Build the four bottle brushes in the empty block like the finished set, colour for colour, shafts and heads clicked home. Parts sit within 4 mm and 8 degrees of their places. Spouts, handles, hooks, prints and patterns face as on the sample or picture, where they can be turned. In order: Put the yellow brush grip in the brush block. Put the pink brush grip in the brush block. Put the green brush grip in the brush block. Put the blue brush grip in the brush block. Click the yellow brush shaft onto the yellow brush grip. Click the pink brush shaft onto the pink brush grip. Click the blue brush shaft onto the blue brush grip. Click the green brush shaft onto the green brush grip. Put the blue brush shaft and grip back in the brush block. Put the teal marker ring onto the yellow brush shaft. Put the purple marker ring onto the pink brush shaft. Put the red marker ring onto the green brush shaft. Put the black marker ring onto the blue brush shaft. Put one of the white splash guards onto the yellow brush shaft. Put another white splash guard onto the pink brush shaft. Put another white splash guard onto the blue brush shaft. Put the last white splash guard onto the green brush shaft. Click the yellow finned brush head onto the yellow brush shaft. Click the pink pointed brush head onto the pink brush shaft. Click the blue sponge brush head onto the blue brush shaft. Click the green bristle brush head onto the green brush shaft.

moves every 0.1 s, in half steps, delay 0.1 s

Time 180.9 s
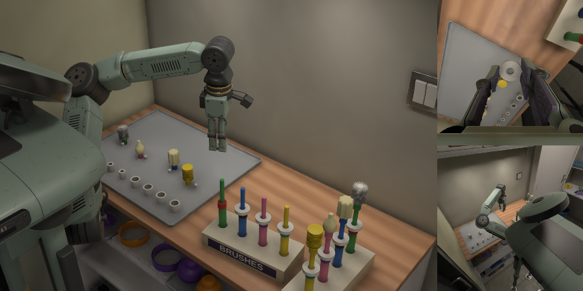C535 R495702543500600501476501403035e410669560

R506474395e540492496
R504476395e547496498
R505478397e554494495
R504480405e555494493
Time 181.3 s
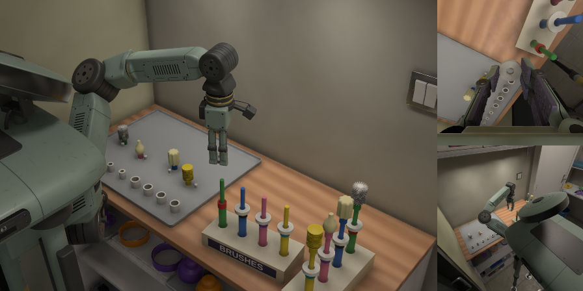C535 R495697521500600501476501403035e417665558

R503486417e547494489
R504496444e534498493
R503504466e525504499
R501506486e513508505
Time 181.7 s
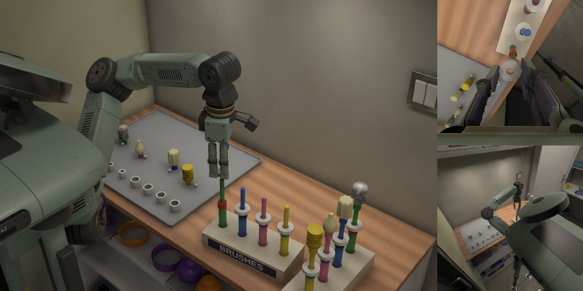C535 R496694506500600501476501403035e427664556

hold
hold
hold
R500508500
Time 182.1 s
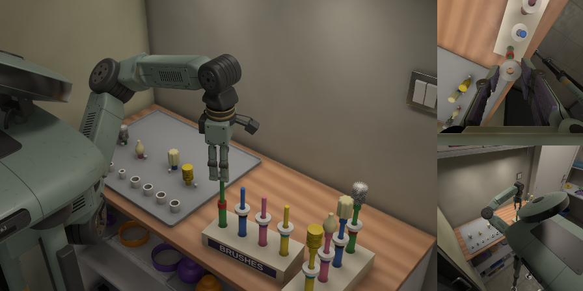C535 R496695505500600500476500403035e428665556

R500516500
R500522500
R500522502
R500524500
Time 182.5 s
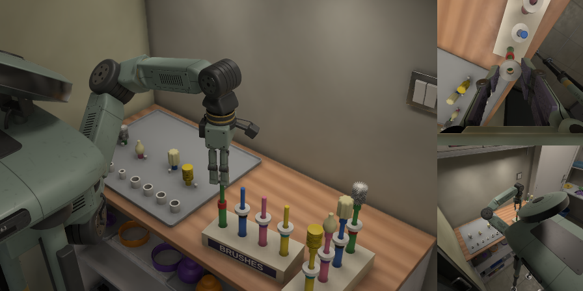C535 R496698505500600500476500403035e428666557

R500530500
R500542500
R500550500
R500554500
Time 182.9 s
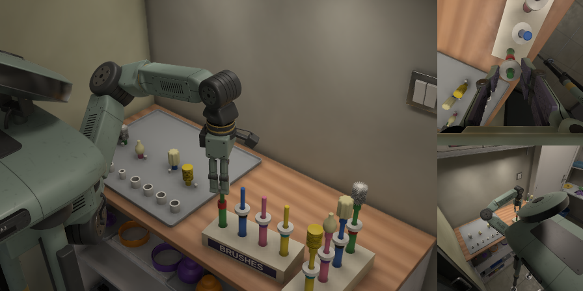C535 R496707505500600500476500403035e428669559

R500548500
R500538500
R500524500
R500512500
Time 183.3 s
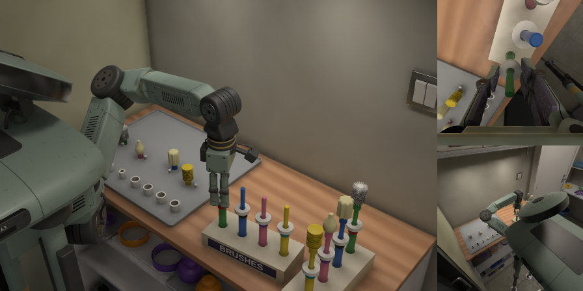C535 R496715505500600500476500403035e427672560

hold
hold
R500502500500500500511
hold
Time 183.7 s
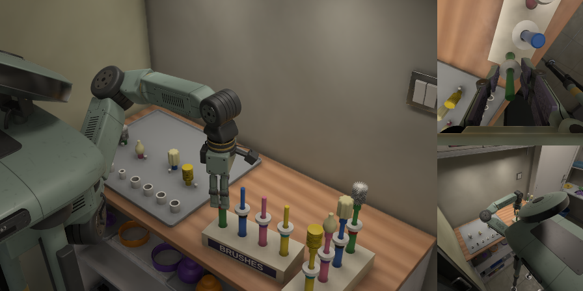C535 R496716505500600500476500403035e427673561

hold
hold
hold
hold
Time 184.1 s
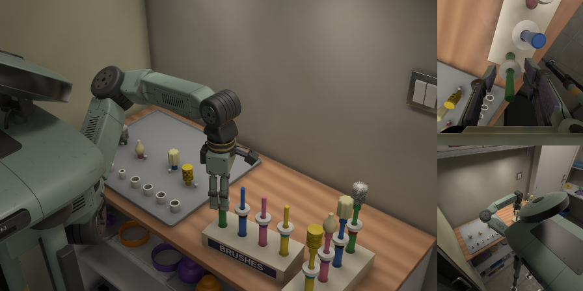C535 R496716505500600500476500403046e427673561

R498494502
R496482501
R483476503
R464476505
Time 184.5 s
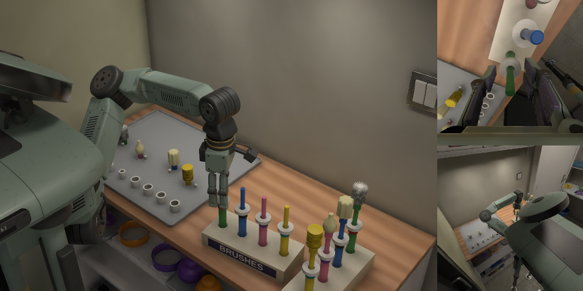C535 R494713505500600500476500403046e426672561

R442484512
R422496523
R416510540
R425518558
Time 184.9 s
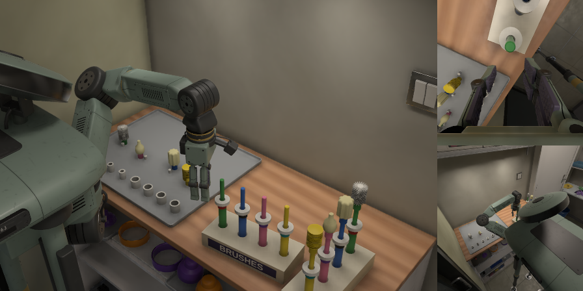C535 R482711508501600500476500403046e416674562

R443524576e409544507
R465528591e411528496
R482530598e420504483
R497530602e443508488
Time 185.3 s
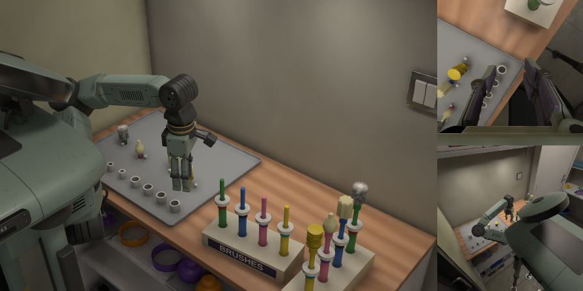C535 R472716525501600500476500403046e397682565

R505530601e461504490
R507530602e471500490
R503526595e477506495
R497524585e484518501
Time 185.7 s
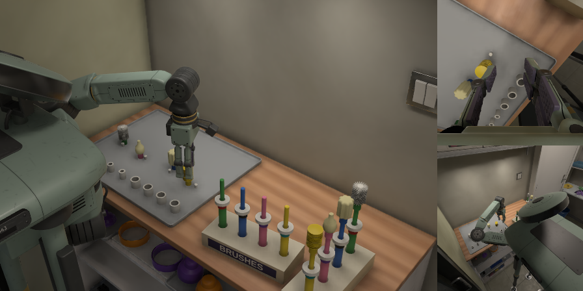C535 R473722546500600499476499403046e387683562

R494520566
R493514545
R493508525
hold
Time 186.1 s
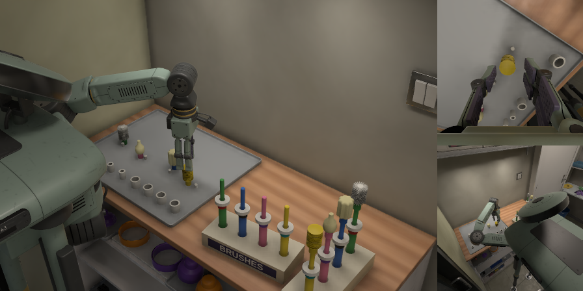C535 R471726558500600500476500403046e384687563

hold
hold
R502512500
R500526502
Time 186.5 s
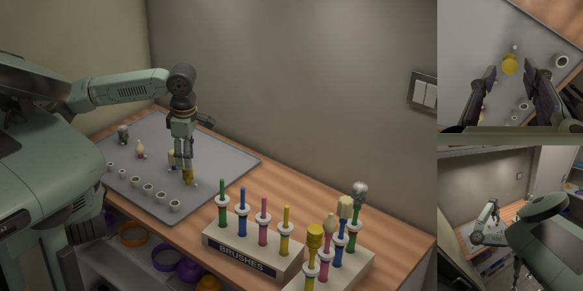C535 R471726559500600500476500403046e383687562

R500544502
R500554500
R500550500
R500536500
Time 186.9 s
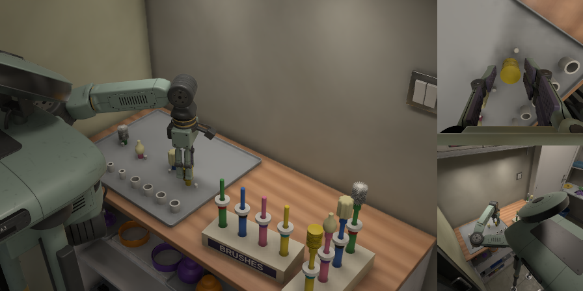C535 R471736559500600500476500403046e383691563

R498518500
hold
R500500500
hold
